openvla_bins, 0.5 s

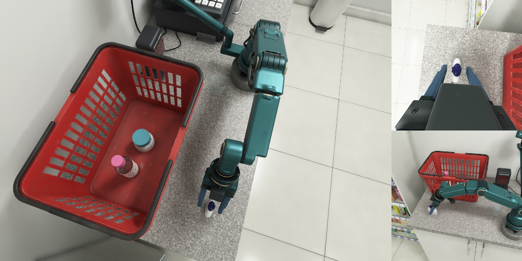R 42 212 596, -15 73 67, -95 -29 11, 48. Camera 684, 1 -36 -93

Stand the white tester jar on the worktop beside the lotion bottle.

126 75 51 117 127 140 255
